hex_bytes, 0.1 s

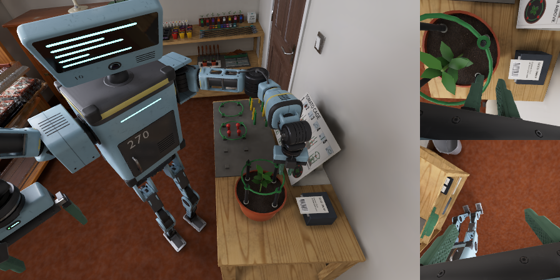R -347 415 152, 2 100 -2, -70 0 -72, 110. L 230 705 489, 1 100 0, 99 -1 -17, 22. Base. Camera 973, -6 72 69, 100 9 0

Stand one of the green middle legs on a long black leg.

8008008008008008000008CF7E7755800800800CDA800800800
